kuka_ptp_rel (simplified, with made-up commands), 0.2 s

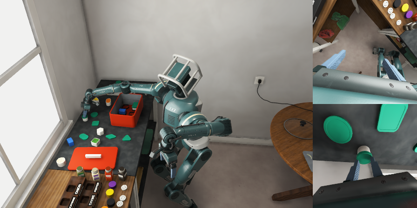R joints 85 45 -101 27 -73 59 -14, 630 -557 58, 36 -4 -93, 11 99 0, 32. L joints 6 129 4 91 129 -98 4, 345 468 368, 0 0 -100, 0 -100 0, 110. Torso joints 349. Base. Camera 706 1232 1351, -31 -75 -58, -92 39 -2

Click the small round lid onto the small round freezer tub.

R: PTP_REL {A1 -0.72, A2 -0.77, A3 0.31, A4 -1.37, A5 0.39, A6 -0.18, A7 -0.70}
L: PTP_REL {A1 -0.25, A2 0.09, A3 0.14, A4 -0.09, A5 0.06, A6 0.04, A7 0.01}
